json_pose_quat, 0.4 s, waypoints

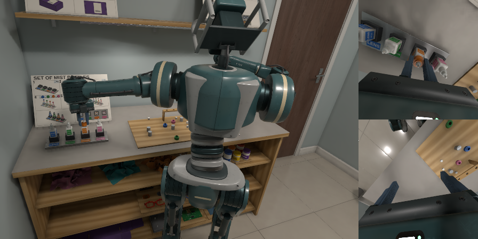R 416 3 256, 0 0 -100, 0 100 0, 110. L 164 661 97, 0 0 -100, 68 -73 0, 25. Base. Camera -767 36 663, 89 11 -44, 17 -98 8
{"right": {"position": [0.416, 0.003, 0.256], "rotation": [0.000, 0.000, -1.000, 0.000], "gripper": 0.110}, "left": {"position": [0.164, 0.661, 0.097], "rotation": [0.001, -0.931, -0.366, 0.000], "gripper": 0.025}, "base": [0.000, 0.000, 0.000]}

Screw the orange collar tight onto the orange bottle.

{"left": {"rotation": [0.001, -0.911, -0.413, 0.000], "gripper": 0.037}}
